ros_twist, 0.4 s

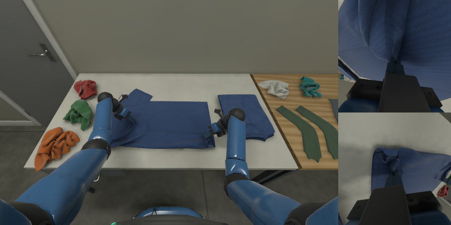R 533 -219 856, 1 47 -88, -37 82 43, 4. L 642 229 858, 2 -45 -89, 57 74 -36, 5. Base. Head 0 52. Camera 106 0 1624, 62 0 -79, 0 -100 0

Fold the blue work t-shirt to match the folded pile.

right_twist: {linear: {x: 0.016, y: -0.052, z: -0.003}, angular: {x: 0.01, y: 0.00, z: -0.01}}
right_gripper: {position: 0.023}
left_twist: {linear: {x: 0.031, y: 0.046, z: -0.002}, angular: {x: 0.07, y: -0.19, z: 0.00}}
left_gripper: {position: 0.023}
cmd_vel: {linear: {x: 0.000, y: 0.000}, angular: {z: 0.000}}
head: {pan: 0.00, tilt: 0.00}
